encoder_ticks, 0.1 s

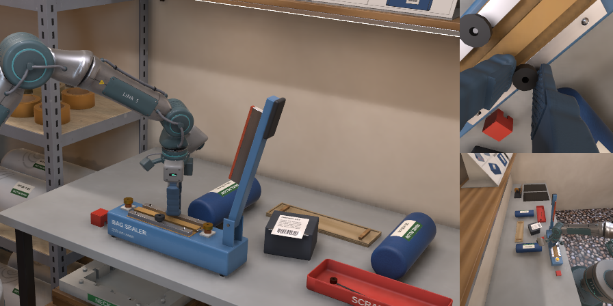R joints 48 29 92 8 57 20, 448 -415 95, 11 4 -99, 94 31 12, 22. Torso joints 19. Base. Camera -1101 -1032 854, 90 28 -34, 31 -95 4
2589,2377,3092,2135,2692,2278,22,19,0,0,2048

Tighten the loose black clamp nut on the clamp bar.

2582,2367,3108,2107,2654,2628,0,19,0,0,2048
